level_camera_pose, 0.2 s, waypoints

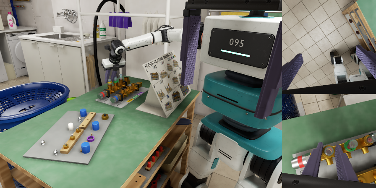R -195 420 1161, -29 86 41, 82 0 57, 29. L 125 121 288, 0 100 0, -55 0 83, 128. Base. Camera 1328, 0 41 91, 100 -1 0
R451605540471586541582500557029 L531530322500600500445500583128 B500500500

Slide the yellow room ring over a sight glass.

R451608540471587541582500557024
